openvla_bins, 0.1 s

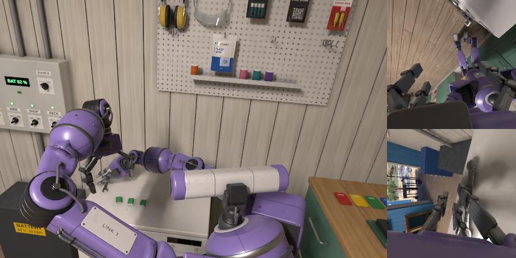R -483 253 1354, -83 46 33, 55 79 27, 19. L -271 182 862, 15 98 15, 78 -22 59, 128. Camera 845, 6 -91 -41

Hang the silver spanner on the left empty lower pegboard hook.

128 130 129 128 128 128 37 128 128 128 128 128 128 255
